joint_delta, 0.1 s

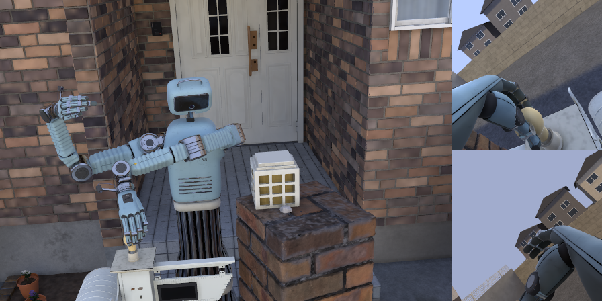R joints 34 71 45 94 -63 70 -118, 367 -343 1737, -2 100 -3, 95 3 32, 108, tips 16 23 126, 25 155 127, 7 155 127, -11 156 122, -28 156 103. L joints 110 -7 -89 45 65 -82 94, 578 -220 1298, 0 1 -100, -96 -28 -1, 48, tips 16 -58 128, 24 -122 128, 7 -123 127, -11 -118 123, -28 -121 106. Torso joints 639. Camera 2030 88 2122, -94 3 -34, 5 100 -6

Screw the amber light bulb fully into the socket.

R500499498500500499499500 L485604496667473586464484t501490499i500511499m500508499r500503500l500503500
